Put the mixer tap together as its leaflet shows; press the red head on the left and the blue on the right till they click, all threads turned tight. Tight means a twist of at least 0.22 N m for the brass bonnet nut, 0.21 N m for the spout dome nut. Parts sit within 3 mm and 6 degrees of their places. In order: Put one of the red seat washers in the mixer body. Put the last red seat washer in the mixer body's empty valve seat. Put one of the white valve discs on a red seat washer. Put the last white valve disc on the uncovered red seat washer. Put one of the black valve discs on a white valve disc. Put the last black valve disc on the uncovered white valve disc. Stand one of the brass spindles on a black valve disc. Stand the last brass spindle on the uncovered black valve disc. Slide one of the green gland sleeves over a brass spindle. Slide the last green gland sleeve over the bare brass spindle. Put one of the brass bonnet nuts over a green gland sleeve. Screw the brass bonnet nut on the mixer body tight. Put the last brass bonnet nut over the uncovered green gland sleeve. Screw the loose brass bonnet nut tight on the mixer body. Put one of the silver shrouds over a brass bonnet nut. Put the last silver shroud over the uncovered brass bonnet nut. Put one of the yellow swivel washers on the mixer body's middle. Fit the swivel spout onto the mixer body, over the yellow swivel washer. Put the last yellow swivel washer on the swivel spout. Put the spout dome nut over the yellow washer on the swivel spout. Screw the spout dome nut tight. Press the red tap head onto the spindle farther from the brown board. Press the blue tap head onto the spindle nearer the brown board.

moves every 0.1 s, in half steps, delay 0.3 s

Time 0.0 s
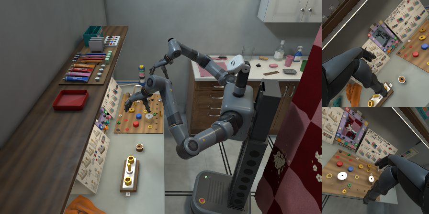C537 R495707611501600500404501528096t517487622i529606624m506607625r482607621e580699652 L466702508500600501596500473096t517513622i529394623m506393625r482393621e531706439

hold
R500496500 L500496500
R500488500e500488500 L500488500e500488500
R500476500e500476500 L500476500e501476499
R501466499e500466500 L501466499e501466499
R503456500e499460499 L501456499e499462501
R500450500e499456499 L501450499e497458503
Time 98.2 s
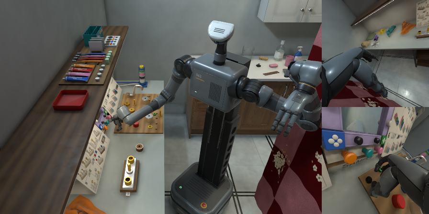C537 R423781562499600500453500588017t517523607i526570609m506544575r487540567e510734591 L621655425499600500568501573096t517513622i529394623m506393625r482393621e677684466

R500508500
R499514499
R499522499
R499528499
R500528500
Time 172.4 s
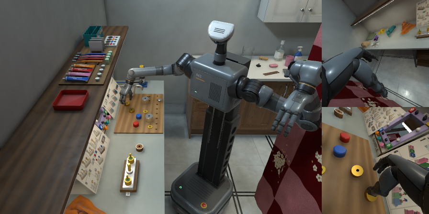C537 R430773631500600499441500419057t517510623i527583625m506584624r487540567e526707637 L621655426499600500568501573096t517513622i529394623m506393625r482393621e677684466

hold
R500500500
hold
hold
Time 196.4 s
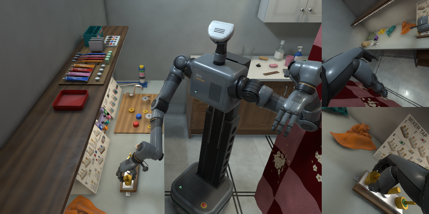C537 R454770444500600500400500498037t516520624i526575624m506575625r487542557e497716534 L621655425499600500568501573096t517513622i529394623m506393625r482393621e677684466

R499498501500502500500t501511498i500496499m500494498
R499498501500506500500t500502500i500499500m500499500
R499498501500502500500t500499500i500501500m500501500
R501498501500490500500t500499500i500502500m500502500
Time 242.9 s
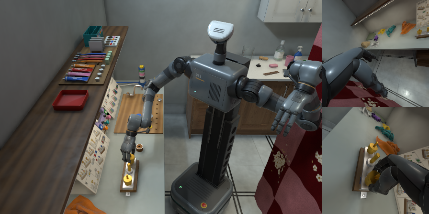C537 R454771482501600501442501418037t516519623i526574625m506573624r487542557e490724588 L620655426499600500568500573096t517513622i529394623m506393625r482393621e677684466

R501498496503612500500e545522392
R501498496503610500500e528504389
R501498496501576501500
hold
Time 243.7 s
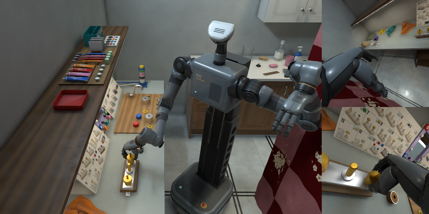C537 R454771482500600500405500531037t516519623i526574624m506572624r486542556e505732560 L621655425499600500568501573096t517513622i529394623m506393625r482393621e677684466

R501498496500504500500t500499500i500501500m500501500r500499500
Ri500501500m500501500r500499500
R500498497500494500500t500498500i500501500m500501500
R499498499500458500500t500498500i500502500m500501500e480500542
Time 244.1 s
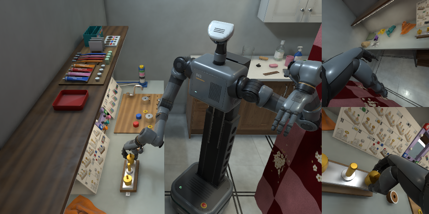C537 R454771482500600500405500532039t516519623i526575624m506573624r486543556e505732559 L621655425499600500568501573096t517513622i529394623m506393625r482393621e677684466

R500500500500418500500t500496500i500504500m500503500
R501500504500396500500i500503500m500503500
R501500504500392500500i500501500e452474603
R501500501500390500500t501500500r500499503
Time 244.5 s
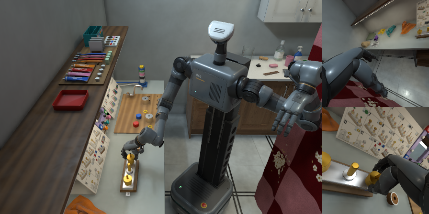C537 R454771481500600500402500521043t516517623i526576625m506576625r487542556e503732563 L621655425499600500568501573096t517513622i529394623m506393625r482393621e677684466

R501500501500390500500r500499505
R500500500499390499500r500500507
R500500500499392499500r500499506e419416540
R499498501497396500500r500499505
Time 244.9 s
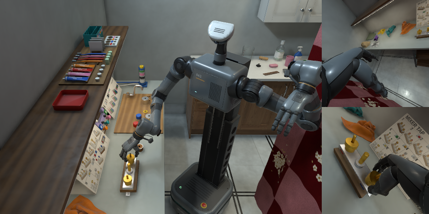C537 R455771482500600501423500437048t516514623i526579625m506579625r487541558e490724587 L621655426499600500568501573096t517513622i529394623m506393625r482393621e677684466

R497498503499402499500
R496498501500406500500e444434468
R494498500500408500500r500500501
R496498499500406497500
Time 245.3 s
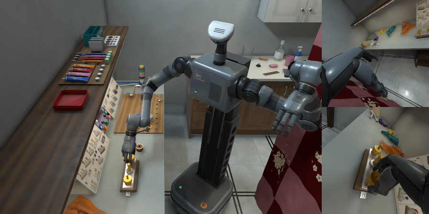C537 R455771482499600500490500400048t517514623i526579625m506579625r487540565e474706591 L621655426499600500568501573096t517513622i529394623m506393625r482393621e677684466

R500498497500400497500
R500498497499392499500t500504500i500497500m500496500
R500498497501390499500t500505500i500495500m500495500
R500496497501400499500t500505500m500495500
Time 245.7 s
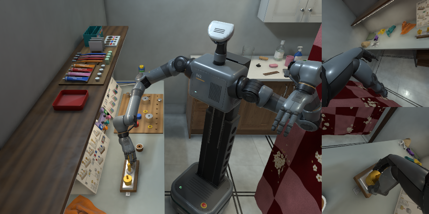C537 R454771482499600500556501417048t517514623i526579625m506579625r487540567e468701578 L621655425499600500568501573096t517513622i529394623m506393625r482393621e677684466

R500496497501436499500t500504500i500495500m500500499
R501498499501472499500t500503500i500499500m500498500
R501498501501488501500t501510498i500495499m500495498r500500498
R500498503501504501500t501517497i499492499m500492498r500500497
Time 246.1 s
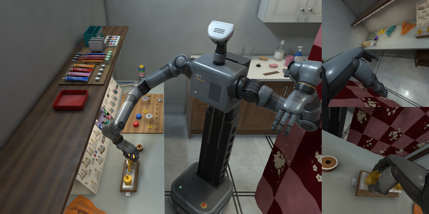C537 R454771482500600499597500477041t517517624i526575625m506574625r487540567e468699558 L621655425499600500568501573096t517513622i529394623m506393625r482393621e677684466

R501500501500546500500t501518496i499491498m500492497
R501500501500590500500t502519496i499490498m500491498r500500497
R501498501500608500500r500500497e497510615
R500498503499610499500r500500497
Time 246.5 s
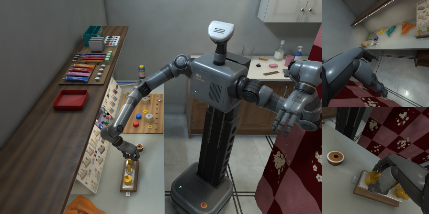C537 R454771482500600500598500478038t516519623i526574625m506573624r487540564e468699560 L621655425499600500568501573096t517513622i529394623m506393625r482393621e677684466

R501500501499604499500r500500497
R501500501500596500500e520512575
R503500500500592500500r500501497
R503498500497592500500
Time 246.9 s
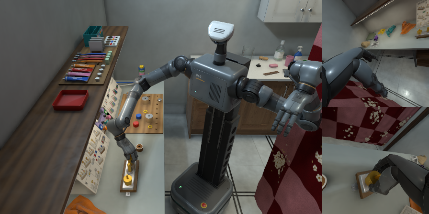C537 R454771482500600501554501416037t516519623i526574624m506573624r487540561e468701582 L621655426499600500568501573096t517513622i529394623m506393625r482393621e677684466

R503498500497596500500e558570528
R503498500500604500500t504518496r500501499
R503498500500610500500
R501498499500612503500
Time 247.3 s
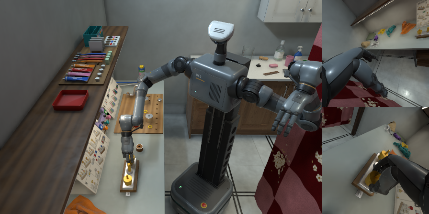C537 R454771482500600500488500401037t515519623i526574624m506573624r487541558e477710592 L620655425499600500568500573096t517513622i529394623m506393625r482393621e677684466

R501498499501614501500
R501498499500614500500
R500498497500612500500e549532399
R500498497503612500500
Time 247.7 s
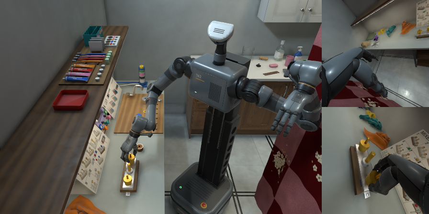C537 R454771482501600500420500440037t517520623i526574625m506573624r487542557e493727583 L620655425499600500568500573096t517513622i529394623m506393625r482393621e677684466

R501498499503594500500
R503498497503552500500
hold
hold
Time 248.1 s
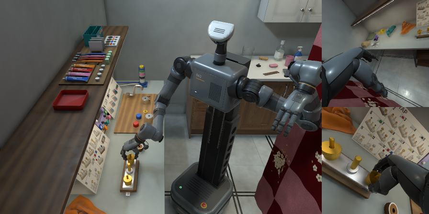C537 R454771482500600499401501517037t517519623i526574624m506572624r487542557e503732563 L621655425499600500568501573096t517513622i529394623m506393625r482393621e677684466

R501496499500500500500
R501496499500502500500t501511498i499494499m500495498r500501500
R501498499500504500500t500502500i500499500m500499500r500501500
R501498499500504500500t500499500i500501500m500501500r500499500
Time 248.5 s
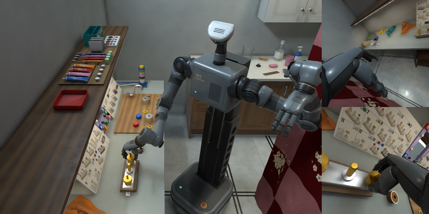C537 R454771482500600500405500531037t517519623i526574624m506572624r487542557e504732560 L620655426499600500568501573096t517513622i529394623m506393625r482393621e677684466

R501498499500500500500t500498500i500501500m500501500r500499500
R501498499500480500500t500498500i500502500m500502500
R500498500500438500500t500497500i500502500m500502500e474498565
R500500503500406500500i500503500m500502500
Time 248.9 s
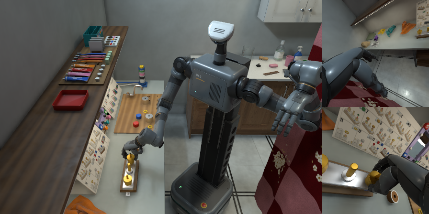C537 R454771482500600500405500533040t516518623i526575625m506574625r486542557e504732560 L621655425499600500568501573096t517513622i529394623m506393625r482393621e677684466

R501502504500392500500i500502500
R501500504500390500500m500502500r500499503e449466600
R500500503500390500500r500499505
R501500501500390500500r500498506
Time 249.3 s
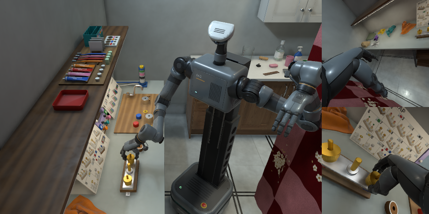C537 R454771481500600500401500483046t516515623i526578625m506577625r487542557e497730576 L621655425499600500568501573096t517513622i529394623m506393625r482393621e677684466

R501502501499390499500r500499506e426422553
R499500501499394499500
R497498503499400499500t501500500r500501503
R497500503499406499500
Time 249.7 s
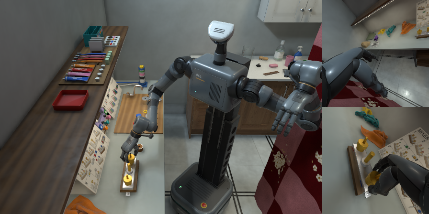C537 R455771482500600501445501416048t516515623i526579625m506579625r487540563e483717591 L621655425499600500568501573096t517513622i529394623m506393625r482393621e677684466

R496500501499410499500
R497498500500410500500
R497498500501404499500
R499498499500396497500
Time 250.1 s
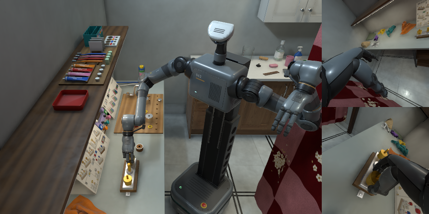C537 R454772482499600501507501400048t517515623i526579625m506579625r487540566e472704590 L621655426499600500568501573096t517513622i529394623m506393625r482393621e677684466

R500496497500392497500t500505500i500495500m500495500
R500498497500390500500
R500498497501412499500i500495500m500495500
R501498499501454499500t499500500i500499500m500499500
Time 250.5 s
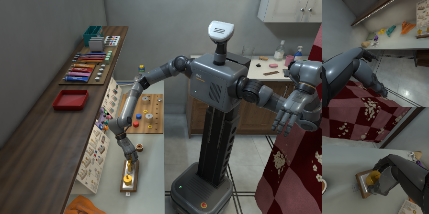C537 R454771482499600500577500436047t517515623i526579625m506579625r487540566e467699570 L621655426499600500568501573096t517513622i529394623m506393625r482393621e677684466

R501498501503482500500t500507499i500497499m500497499r500500499
R500498503501490501500t501514498i500494499m500495498r500500497
R500498503500520500500t501519496i499492498m500492497
R501500501500566500500r500500497
